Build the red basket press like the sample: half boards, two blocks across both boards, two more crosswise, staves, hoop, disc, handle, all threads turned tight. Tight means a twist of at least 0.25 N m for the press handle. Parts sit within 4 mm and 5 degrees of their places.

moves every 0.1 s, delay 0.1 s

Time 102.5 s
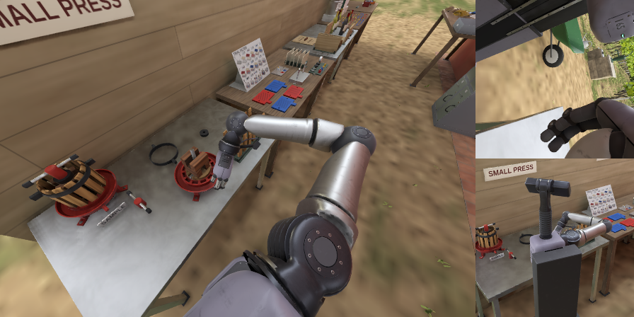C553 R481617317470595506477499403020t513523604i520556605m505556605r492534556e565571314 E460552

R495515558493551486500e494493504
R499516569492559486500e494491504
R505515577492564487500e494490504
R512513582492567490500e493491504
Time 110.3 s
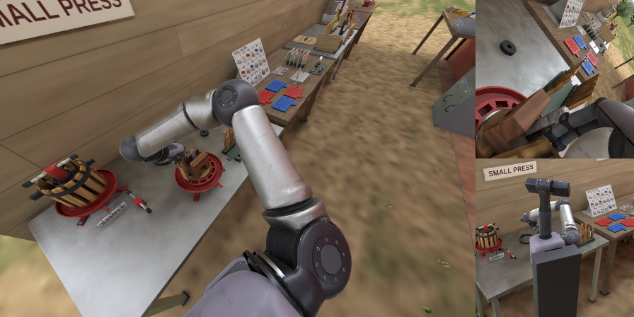C553 R440621339501600502552498585004t513530605i520546605m506545605r492536547e496545316 E460552

R500506499
R499506499499500500500
R499506500
R500499499500500500500
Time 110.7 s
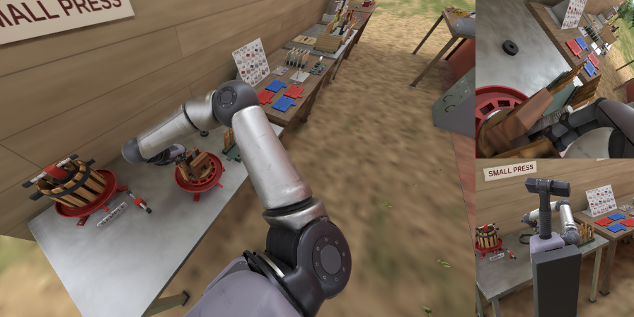C553 R440623339501600502551498586004t513530604i520546605m505546606r492536547e495546316 E460552

R500498498
hold
hold
hold
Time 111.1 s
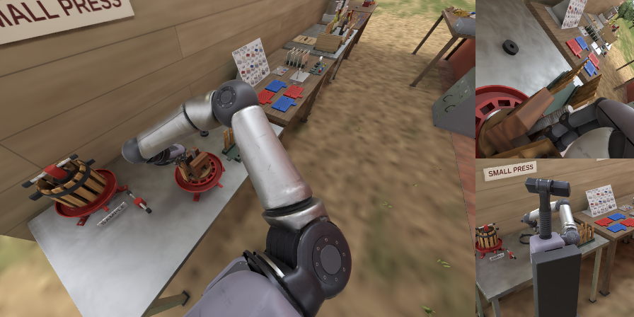C553 R440623339501600502551498586004t513530604i520546605m505546606r492536547e495545315 E460552

hold
R500496498
R500493499
R500493499
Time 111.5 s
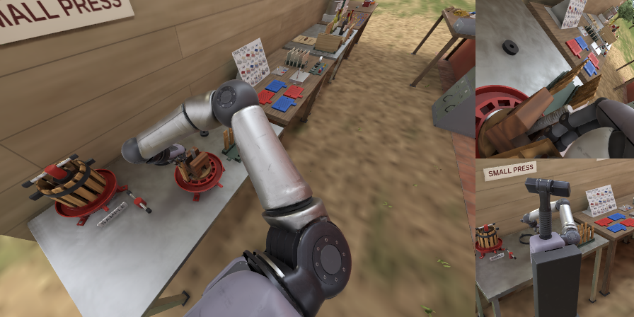C553 R440622339501600502551498586004t513530604i520546605m505546606r492536547e495545315 E460552

hold
hold
hold
hold
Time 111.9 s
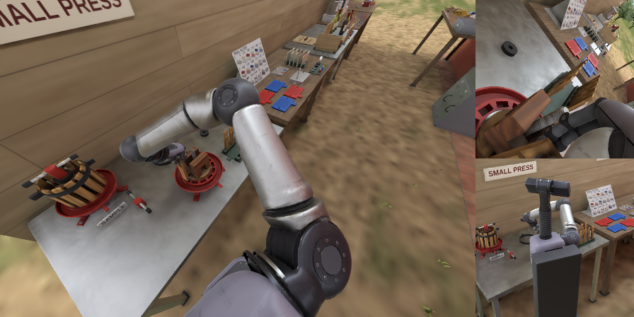C553 R440621339501600502551498586004t513530604i520546605m505546606r492536547e496544315 E460552

R502500498500501500500
R504500498500502500500
R504502498
R502503499
R501505499
